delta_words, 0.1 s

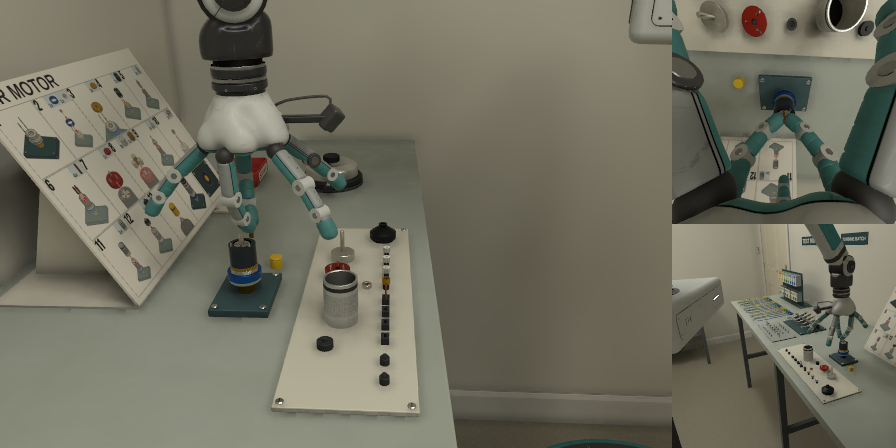R -106 256 627, 0 100 0, -83 0 -55, 150, tips 0 -123 125, 110 -36 130, 4 7 146, -69 95 129, -8 -2 146. Camera 1212, -1 39 92, 100 3 0

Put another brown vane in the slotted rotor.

R left 2 down 3 tipaway 0 close 2t500500499i502499499m496497498r500500501l505502497
